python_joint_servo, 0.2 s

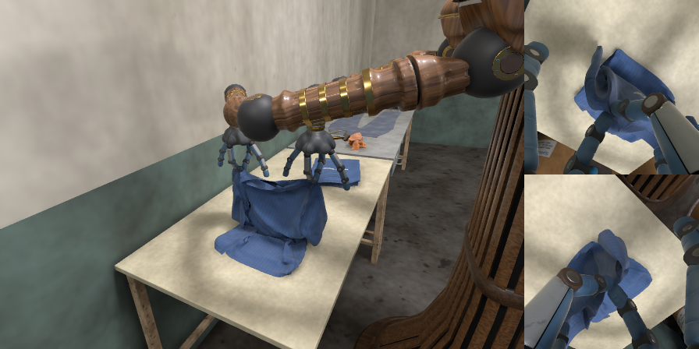R joints 27 74 -95 125 73 -96 16, 478 12 1066, 1 0 -100, 16 99 0, 0, tips 0 -10 175, 116 0 177, 0 6 171, -116 0 177. L joints 17 77 -84 74 76 -91 137, 777 2 1066, 0 0 -100, -16 -99 0, 0, tips 0 11 174, 116 0 177, 0 -9 172, -116 0 177. Torso joints 474. Base. Camera 209 926 1492, 42 -82 -39, -90 -44 -6
right.servo_j([0.478, 1.285, -1.650, 2.175, 1.276, -1.668, 0.278])
right.gripper.move(0.000)
right.move_thumb(0.000, -0.010, 0.175)
right.move_index(0.116, 0.000, 0.177)
right.move_middle(0.000, 0.006, 0.171)
right.move_ring(-0.116, 0.000, 0.177)
left.servo_j([0.290, 1.337, -1.473, 1.295, 1.318, -1.594, 2.398])
left.gripper.move(0.000)
left.move_thumb(0.000, 0.011, 0.174)
left.move_index(0.116, 0.000, 0.177)
left.move_middle(0.000, -0.009, 0.172)
left.move_ring(-0.116, 0.000, 0.177)
torso.move(0.474)
base.move(0.000, 0.000, 0.000)

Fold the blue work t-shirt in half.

right.servo_j([0.482, 1.286, -1.646, 2.179, 1.285, -1.673, 0.276])
right.move_thumb(0.000, 0.006, 0.163)
right.move_index(0.115, 0.000, 0.177)
right.move_middle(0.000, -0.014, 0.156)
right.move_ring(-0.117, 0.000, 0.177)
left.servo_j([0.283, 1.340, -1.469, 1.292, 1.319, -1.597, 2.400])
left.move_thumb(0.000, -0.005, 0.164)
left.move_middle(0.000, 0.015, 0.155)
